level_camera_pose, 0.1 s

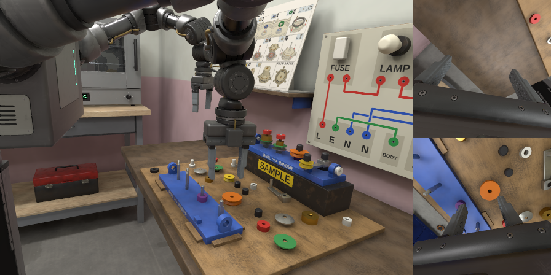R 57 228 546, 0 100 0, 98 0 20, 59. L -11 140 992, 0 100 0, -39 0 -92, 110. Camera 316, 1 26 97, 100 -5 0
R514557387500600500598500520059 L497535498500600500461500408110

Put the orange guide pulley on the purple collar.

R519564388 L498535498500600500460500408110
